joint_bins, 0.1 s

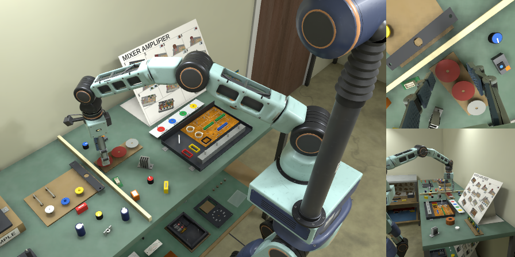R joints -26 64 10 51 -10 66 -35, 610 335 905, 0 -1 -100, 94 -34 0, 70. Torso joints 397. Base. Camera -274 790 1904, 51 -53 -68, -72 -70 1

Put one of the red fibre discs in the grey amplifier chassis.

128 128 128 127 128 128 128 129 128 128 128 128
